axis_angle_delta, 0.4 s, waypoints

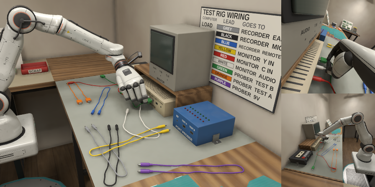R 660 -203 30, 25 -26 -93, -16 -96 23, 0, tips 20 56 155, 27 75 156, 9 64 89, -14 61 80, -32 59 73. Base. Camera 223 -1093 519, 39 83 -40, 90 -43 0

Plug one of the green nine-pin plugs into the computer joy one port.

position: -0.2 0.0 0.0; rotation: -0.83 -0.37 -0.43 11.3; thumb: 0.5 0.8 -0.4; index: 0.1 -0.7 -0.4; middle: 0.0 0.0 0.0; ring: 0.0 0.0 0.0; little: 0.1 0.0 0.1
base: -0.1 0.0 0.0
